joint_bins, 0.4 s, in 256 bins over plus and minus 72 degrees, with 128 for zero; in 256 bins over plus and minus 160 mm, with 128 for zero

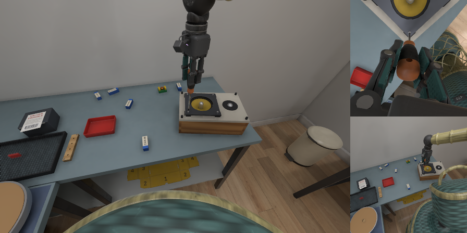R joints 154 19 43 112 -34 -66 111, 599 -30 299, -1 0 -100, -86 -51 1, 31. Torso joints 519. Base. Head 3 46. Camera 131 5 568, 69 4 -72, 6 -100 0

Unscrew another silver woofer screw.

131 124 123 129 133 133 144 48 128 128 128 128 128 128
